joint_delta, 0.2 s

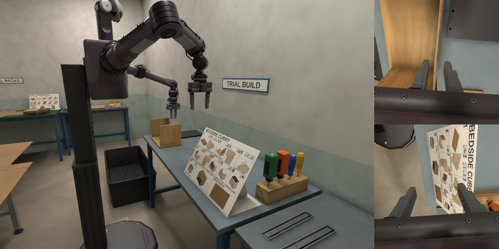R joints 131 56 -129 112 -79 19 50, 447 -289 412, 0 0 -100, 100 0 0, 70. L joints 84 46 -108 57 -69 8 14, 564 410 214, 0 0 -100, 100 0 0, 24. Torso joints 928. Base. Camera 1 -1123 556, 40 88 -24, 91 -41 0

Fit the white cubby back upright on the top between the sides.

L500497502504497495509500 B500500500
